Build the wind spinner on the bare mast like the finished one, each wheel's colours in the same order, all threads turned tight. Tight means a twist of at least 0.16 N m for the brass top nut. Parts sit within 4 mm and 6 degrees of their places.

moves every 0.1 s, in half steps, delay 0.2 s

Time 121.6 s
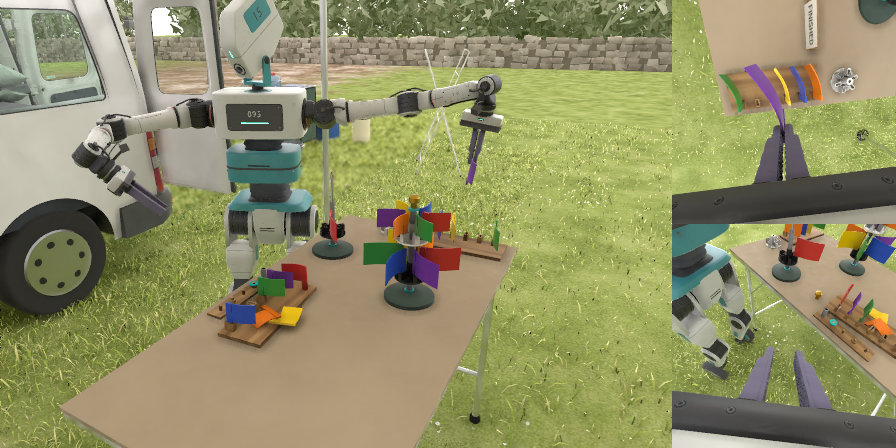C522 R359627608569571515522500402031e301575672 L614603656492599513412487545005e562557693

L490458499498498506500
L488458497499500508500e482452469
L478458496499502510500e478450473
L468456494497502510500e481448483
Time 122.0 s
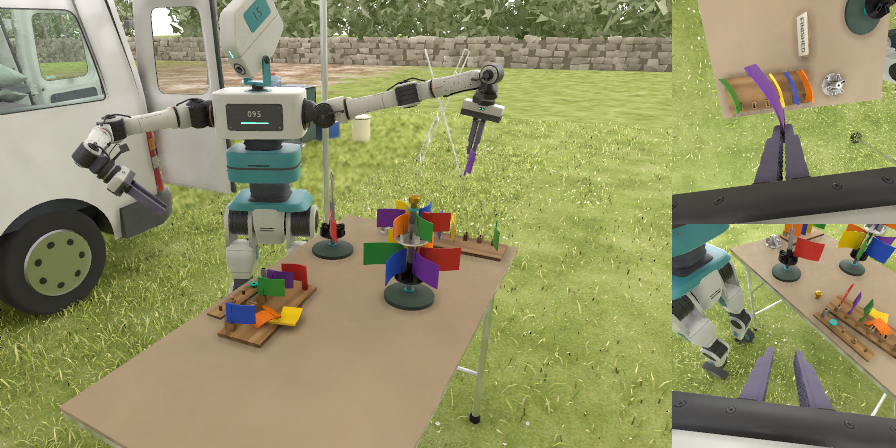C522 R359627608569571515522500402031e301575672 L611594656486598512412482545005e560547687

L464454494497502512500e475452484
L453452493495502512500e477446490
L429452487495504516500e475440520
L405456486495508520500e475436542
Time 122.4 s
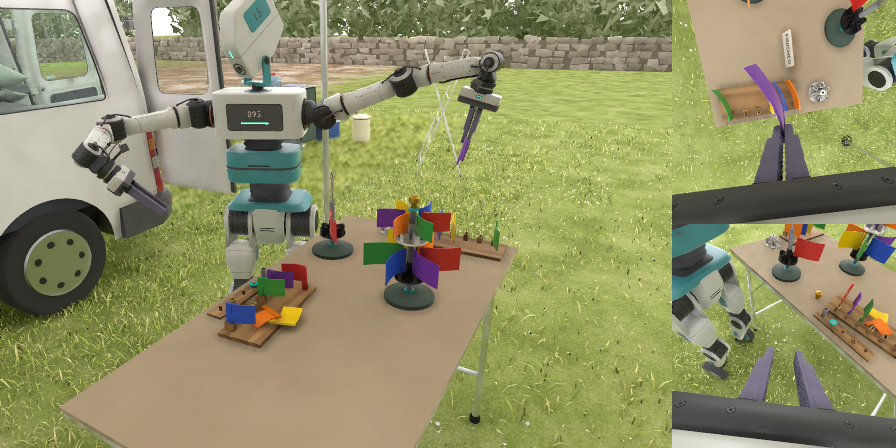C522 R359627608569571515522500402031e301575672 L604585655479597511415477547005e556539684

L395468489495510520500e474442554
L391482489495510520500e478456558
L391492487495510518500e482468553
L391496485497512516500
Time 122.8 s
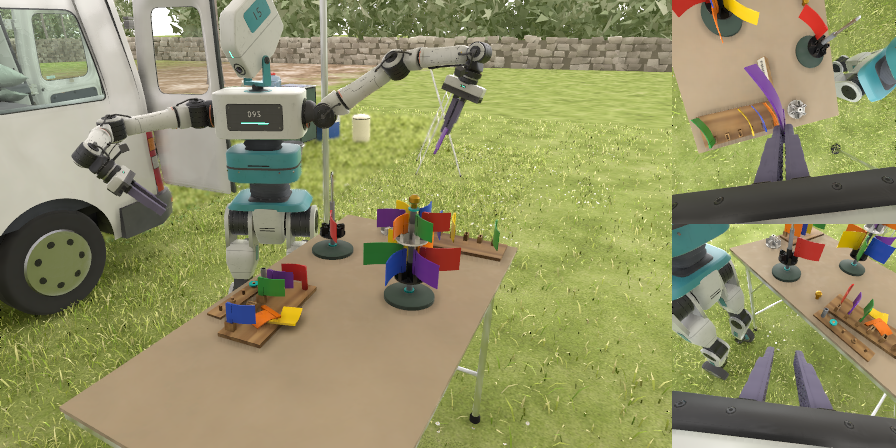C522 R359627608569570515522500402031e301575672 L581576652466593509422466553005e548523695

L389498486497514514500
L391498483497514512500
L393498483495514510500
L393498485495514508500
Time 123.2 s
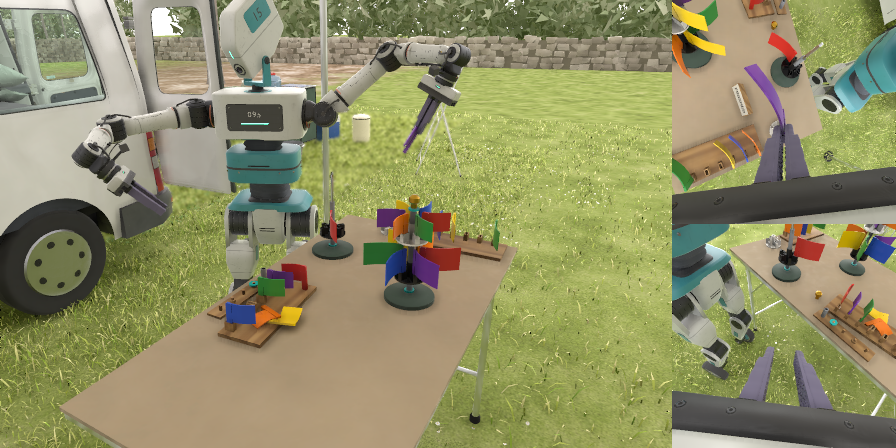C522 R359627608569571515522500402031e301575672 L557576649458590511432460561005e544518704

L393498485496516506500e495496520
L393500485496516504500e505506514
L395500485496516502500e511514507
L397500485496518500500e512512497
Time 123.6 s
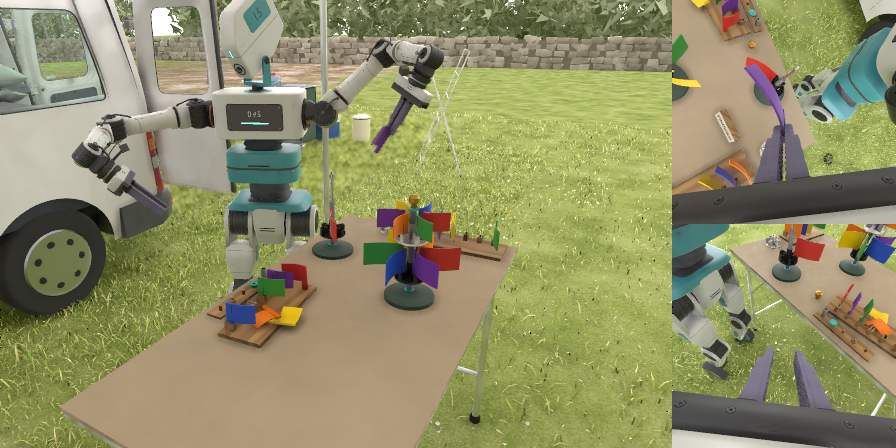C522 R359627608569571515522500402031e301575672 L533576646456589514441459569005e543516709

L395500485494518498500e511510487
L395500483494518496500e500498478
L397502483494518494500e500498466
L397506485493520492500e501498456
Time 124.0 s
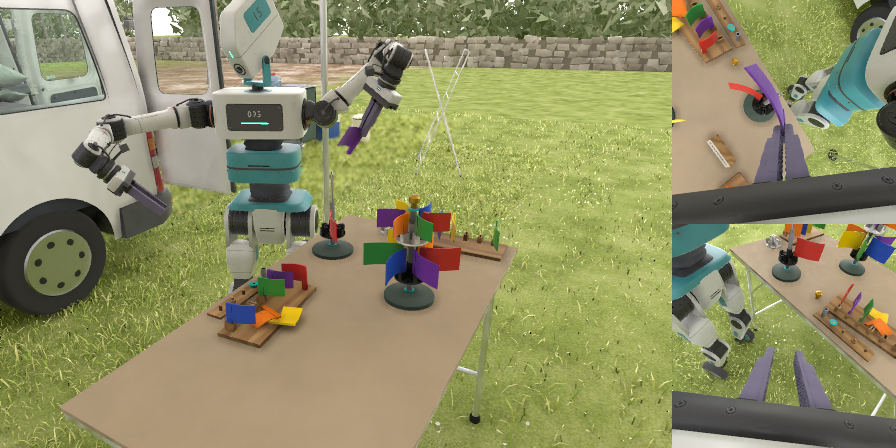C522 R359627608569571515522500402031e301575672 L510576643460590518450462578005e543516706

L399514485493520490500e494494446
L405526484493518488500e488494439
L411540484491516485500e485496431
L421556483491516483500e483498425
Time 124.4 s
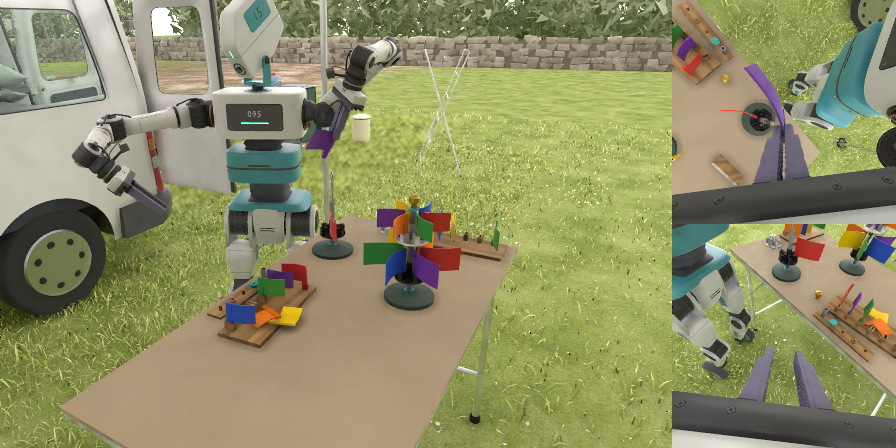C522 R359627608569571515522500402031e301575672 L489580641471594520459469586005e541514695

L439576486489512479500e481502423
L461592489488508477500e483510427
L483598491488506477500e485520429
L500602494488504477500e489528431
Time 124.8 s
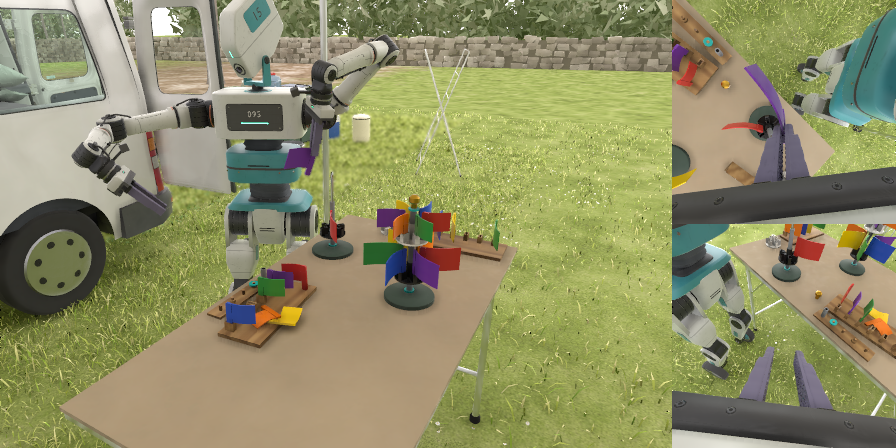C522 R359627608569571515522500402031e301575672 L476593639488598517462480590005e537513682

L510604495488502477500e489534429
L516602499491500479500e491544428
L524600504493500482500e500556436
L531588508493500486500e513562451
